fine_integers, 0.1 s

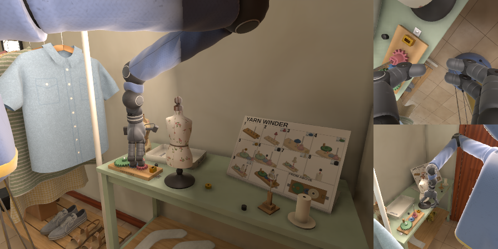R 563 -28 119, 11 10 -99, -68 -72 -14, 34, tips 0 -29 159, 15 28 160, -15 28 160. Base. Camera 130 -736 469, 69 69 -24, 70 -71 -1
56275,-2817,11948,-27948,11171,-960,3448,0,-2913,15865,1517,2793,15974,-1517,2778,16023,0,0,0

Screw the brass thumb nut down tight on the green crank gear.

56855,-8499,11726,-27421,11967,-959,3414,0,-2870,15879,1517,2820,15969,-1517,2815,16017,0,3,1
